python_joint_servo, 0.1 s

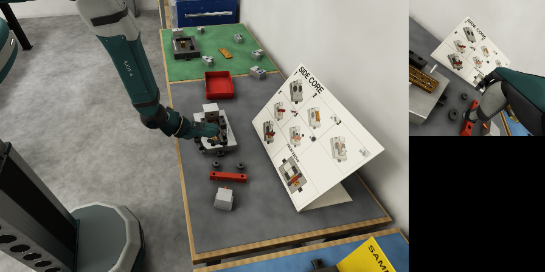R joints 15 77 94 -48 1, 653 -138 105, 33 -7 -94, 91 -26 34, 36, tips 15 11 124, 15 80 125, 6 43 74. Torso joints 936. Base. Camera 469 -641 710, 19 67 -72, 96 -28 0
arm.servo_j([0.256, 1.345, 1.640, -0.834, 0.023])
arm.gripper.move(0.036)
arm.move_thumb(0.015, 0.011, 0.124)
arm.move_index(0.015, 0.080, 0.125)
arm.move_middle(0.006, 0.043, 0.074)
torso.move(0.936)
base.move(0.000, 0.000, 0.000)

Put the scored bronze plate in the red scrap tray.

arm.servo_j([0.178, 1.368, 1.677, -1.003, 0.018])
arm.gripper.move(0.031)
arm.move_thumb(0.015, 0.016, 0.124)
arm.move_index(0.015, 0.076, 0.125)
arm.move_middle(0.007, 0.043, 0.074)
